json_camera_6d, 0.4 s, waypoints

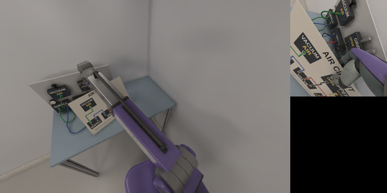R -365 -39 775, 38 64 67, -80 -13 58, 22, tips 15 23 122, 21 60 122, 4 59 123, -13 64 119, -27 65 108. Base. Camera 775, 0 -70 -72
{"arm": {"position": [-0.365, -0.039, 0.775], "rotation": [-0.456, 0.756, -0.469, -0.805, -0.126, 0.580], "gripper": 0.022, "thumb": [0.015, 0.023, 0.122], "index": [0.021, 0.060, 0.122], "middle": [0.004, 0.059, 0.123], "ring": [-0.013, 0.064, 0.119], "little": [-0.027, 0.065, 0.108]}, "base": [0.000, 0.000, 0.000]}

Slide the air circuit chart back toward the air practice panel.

{"arm": {"position": [-0.361, -0.038, 0.771], "rotation": [-0.400, 0.765, -0.505, -0.827, -0.063, 0.559], "gripper": 0.017, "thumb": [0.015, 0.023, 0.122], "index": [0.021, 0.056, 0.121], "middle": [0.004, 0.052, 0.123], "ring": [-0.013, 0.057, 0.119], "little": [-0.027, 0.056, 0.107]}, "base": [0.000, 0.000, 0.000]}
